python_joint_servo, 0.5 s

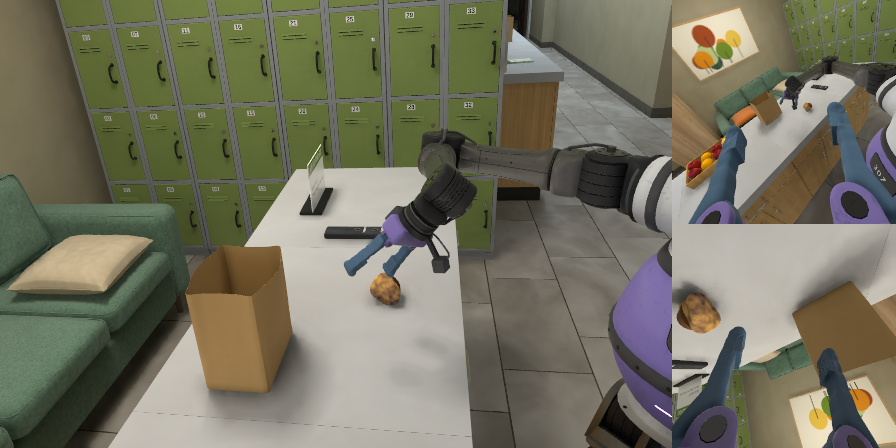R joints 94 72 -85 121 -125 103 -45, 474 -446 161, 40 -52 -75, 90 7 43, 90. L joints 74 33 -14 119 -73 74 1, 357 99 461, 14 -98 -17, -99 -12 -9, 100. Torso joints 193. Camera 985 226 656, -49 -76 -43, -81 58 -8
right.servo_j([1.647, 1.256, -1.480, 2.119, -2.185, 1.804, -0.784])
right.gripper.move(0.090)
left.servo_j([1.287, 0.576, -0.242, 2.077, -1.270, 1.299, 0.014])
left.gripper.move(0.100)
torso.move(0.193)

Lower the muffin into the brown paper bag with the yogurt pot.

right.servo_j([1.628, 1.247, -1.461, 2.024, -2.048, 1.884, -0.691])
